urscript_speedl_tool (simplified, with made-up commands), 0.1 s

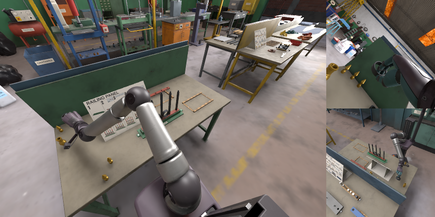R -563 571 465, -51 65 56, -64 -72 26, 1, tips 15 40 124, 24 55 125, 6 57 125, -10 43 56, -22 42 51. Base. Head -31 45. Camera 753, 0 71 71, 100 0 0

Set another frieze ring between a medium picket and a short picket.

speedl(in_tool([0.033, -0.142, -0.178, -0.02, 0.37, -1.02]), a=5)
rq_move(254)
set_thumb([0.000, 0.000, 0.000])
set_index([0.000, 0.000, 0.000])
set_middle([0.000, 0.000, 0.000])
set_ring([0.000, 0.000, 0.000])
set_little([0.000, 0.000, 0.000])
set_base([0.000, 0.000, 0.00])
set_head([0.00, 0.00])
